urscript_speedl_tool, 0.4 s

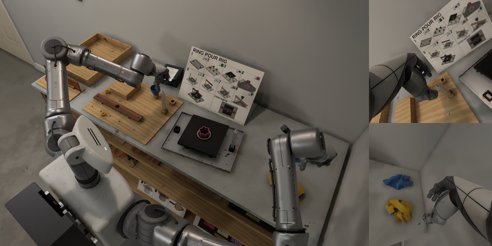R 421 799 485, 0 100 0, 92 -1 40, 46, tips 14 20 134, 25 82 135, 6 82 135, -11 43 71. L -113 928 1012, 0 100 0, -54 0 -84, 27, tips 14 -21 134, 16 -80 136, 7 -47 80, -11 -43 71. Base. Camera 2002, 0 77 64, 100 0 0

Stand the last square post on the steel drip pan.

speedl(in_tool([0.000, 0.001, 0.000, 0.00, 0.00, 0.00]), a=5) # right
rq_move(143) # right
set_thumb([0.000, 0.000, 0.000]) # right
set_index([0.000, 0.000, 0.000]) # right
set_middle([0.000, 0.000, 0.000]) # right
set_ring([0.000, 0.000, 0.000]) # right
speedl(in_tool([-0.012, -0.003, 0.023, 0.00, 0.00, 0.00]), a=5) # left
rq_move(190) # left
set_thumb([0.000, 0.000, 0.000]) # left
set_index([0.000, 0.000, 0.000]) # left
set_middle([0.000, 0.000, 0.000]) # left
set_ring([0.000, 0.000, 0.000]) # left
set_base([0.000, 0.000, 0.000])
